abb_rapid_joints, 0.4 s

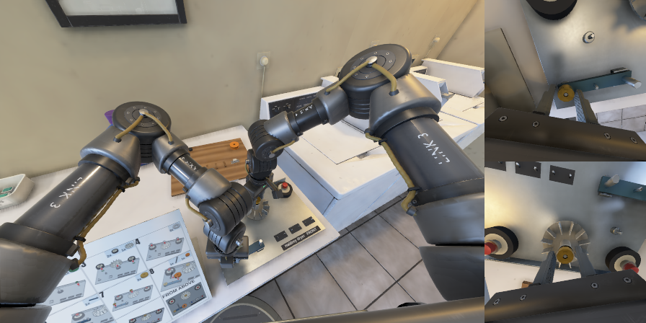R joints 109 7 -127 108 -52 8 -36, 470 -94 81, 0 0 -100, -69 73 0, 37. L joints 95 -9 -113 128 -68 -10 38, 291 17 40, 0 0 -100, -10 -100 0, 37. Torso joints 771. Base. Camera 132 -7 611, 72 -6 -69, -9 -100 0
T_ROB_R: MoveAbsJ [109.1,7.3,-126.9,108.5,-52.1,8.1,-35.7], vmax, fine, tool0;
T_ROB_R: g_MoveTo 37.1;
T_ROB_L: MoveAbsJ [95.1,-8.8,-113.1,127.8,-67.5,-10.2,37.9], vmax, fine, tool0;
T_ROB_L: g_MoveTo 37.2;
Set_torso [771.3];
Set_base [0.0,0.0,0.0];

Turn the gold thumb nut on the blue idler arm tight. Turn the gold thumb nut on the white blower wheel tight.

T_ROB_R: MoveAbsJ [109.3,7.2,-127.1,108.4,-51.7,8.2,-39.6], vmax, fine, tool0;
T_ROB_R: g_MoveTo 21.1;
T_ROB_L: MoveAbsJ [95.0,-8.7,-113.0,127.8,-67.7,-10.2,41.3], vmax, fine, tool0;
T_ROB_L: g_MoveTo 21.2;
